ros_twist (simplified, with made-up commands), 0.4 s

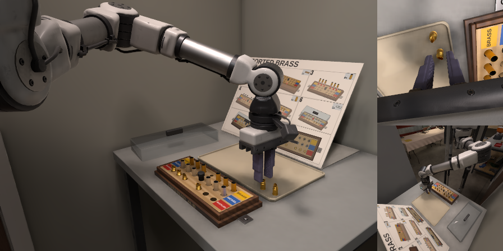R 660 -203 44, 0 0 -100, -91 42 0, 22. Base. Camera 73 -390 374, 79 52 -32, 53 -84 -6

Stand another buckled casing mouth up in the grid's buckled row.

twist: {linear: {x: 0.000, y: 0.001, z: -0.035}, angular: {x: 0.00, y: 0.00, z: 0.00}}
gripper: {position: 0.022}
cmd_vel: {linear: {x: 0.000, y: 0.000}, angular: {z: 0.000}}
